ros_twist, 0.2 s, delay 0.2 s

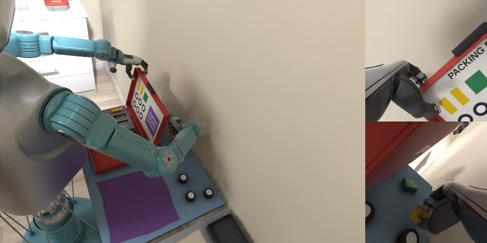R 503 -374 71, 15 13 -98, 72 67 20, 17, tips 15 31 124, 21 63 125, 4 63 125. L 602 -123 265, 23 -20 -95, -71 63 -31, 50, tips 15 -14 124, 21 -79 125, 4 -79 125. Base. Camera -271 -560 986, 68 13 -72, 34 -93 16

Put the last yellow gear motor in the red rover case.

right_twist: {linear: {x: -0.216, y: -0.078, z: 0.064}, angular: {x: 0.10, y: -0.13, z: -0.25}}
right_gripper: {position: 0.002}
right_thumb: {thumb_x: 0.000, thumb_y: -0.007, thumb_z: 0.005}
right_index: {index_x: -0.003, index_y: 0.009, index_z: 0.005}
right_middle: {middle_x: 0.000, middle_y: 0.000, middle_z: 0.000}
left_twist: {linear: {x: 0.000, y: 0.000, z: 0.000}, angular: {x: 0.00, y: 0.00, z: 0.00}}
left_gripper: {position: 0.050}
left_thumb: {thumb_x: 0.000, thumb_y: 0.000, thumb_z: 0.000}
left_index: {index_x: 0.000, index_y: 0.000, index_z: 0.000}
left_middle: {middle_x: 0.000, middle_y: 0.000, middle_z: 0.000}
cmd_vel: {linear: {x: 0.000, y: 0.000}, angular: {z: 0.00}}
